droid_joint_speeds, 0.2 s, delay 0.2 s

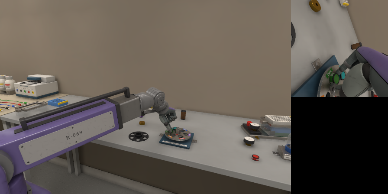R joints 28 97 71 11 -56 -52, 654 -297 45, 9 -39 -92, 97 23 -1, 7, tips 15 26 122, 16 62 122, 7 33 70, -7 29 65, -17 31 56. Torso joints 516. Base. Camera -132 -501 431, 88 38 -27, 40 -92 0

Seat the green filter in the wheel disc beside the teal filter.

[0.00, 0.00, 0.000, 0.00, 0.00, 0.00, 0.87, -0.004, -0.022, 0.000, -0.005, 0.019, 0.006, 0.000, 0.000, 0.000, 0.000, 0.000, 0.000, 0.000, 0.000, 0.000, 0.000, 0.000, 0.000, 0.00]
